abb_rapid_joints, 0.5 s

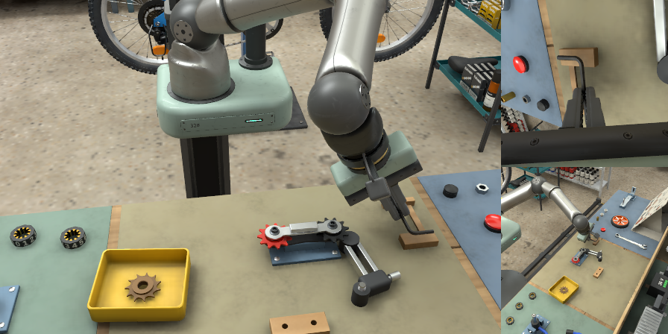R joints -56 64 -76 85 90 92 155, 607 270 909, 0 50 -87, 0 -87 -50, 4. Torso joints 440. Base. Camera 1128 -21 1426, -78 10 -62, 13 99 -1
MoveAbsJ [-56.0,64.1,-76.0,84.6,90.0,92.2,155.4], vmax, fine, tool0;
g_MoveTo 4.1;
Set_torso [440.5];
Set_base [0.0,0.0,0.0];

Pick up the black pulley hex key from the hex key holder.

MoveAbsJ [-53.2,63.0,-75.7,83.9,91.6,94.5,134.4], vmax, fine, tool0;
g_MoveTo 0.0;
Set_base [0.0,0.2,0.0];
